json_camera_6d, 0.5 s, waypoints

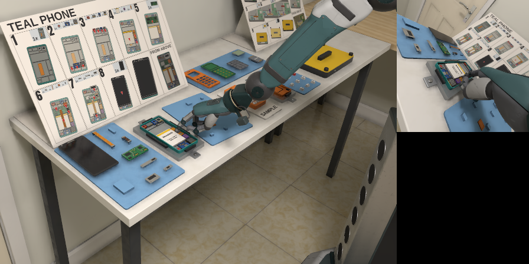R 4 9 1186, -21 77 60, -92 -36 13, 0, tips 33 78 94, 29 110 122, 5 41 64. Base. Camera 1507, 7 -81 -58
{"arm": {"position": [0.004, 0.009, 1.186], "rotation": [-0.315, 0.529, -0.788, -0.925, -0.358, 0.129], "gripper": 0.000, "thumb": [0.033, 0.078, 0.094], "index": [0.029, 0.110, 0.122], "middle": [0.005, 0.041, 0.064]}, "base": [0.000, 0.000, 0.000]}

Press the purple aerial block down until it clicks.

{"arm": {"position": [0.005, -0.005, 1.179], "rotation": [-0.314, 0.533, -0.786, -0.932, -0.331, 0.148], "gripper": 0.000, "thumb": [0.033, 0.078, 0.095], "index": [0.029, 0.108, 0.122], "middle": [0.005, 0.040, 0.064]}, "base": [0.000, 0.000, -0.001]}
